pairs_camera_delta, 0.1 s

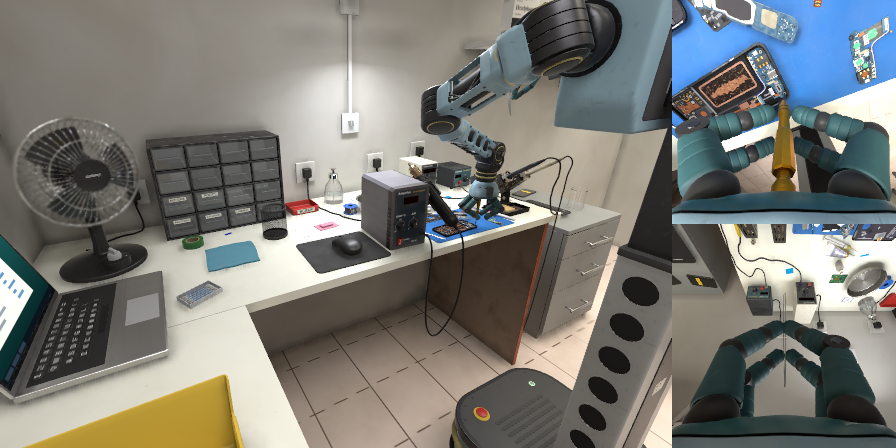R 584 -436 1130, -25 57 79, -89 19 -42, 0, tips 19 -7 130, 19 6 130, -19 9 130, -19 -7 131. L 466 -14 1115, 2 92 39, 100 -3 3, 13, tips 19 14 109, 19 -15 110, -19 -14 109, -19 14 109. Base. Camera 1214, -2 -92 -39

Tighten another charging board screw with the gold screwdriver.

R: position x=+0 y=+0 z=+0 thumb thumb_x=+0 thumb_y=+2 thumb_z=-1 index index_x=+0 index_y=-3 index_z=-1 middle middle_x=+0 middle_y=-4 middle_z=-2 ring ring_x=+0 ring_y=+4 ring_z=-2 | L: position x=+0 y=+1 z=+1 rotation rx=-0.1 ry=+0.2 rz=+0.1 grip=-10 thumb thumb_x=+0 thumb_y=-5 thumb_z=+0 index index_x=+0 index_y=+6 index_z=-1 middle middle_x=+0 middle_y=+5 middle_z=+0 ring ring_x=+0 ring_y=-5 ring_z=+0 | base forward=+0 left=+0 turn_left=+0.0
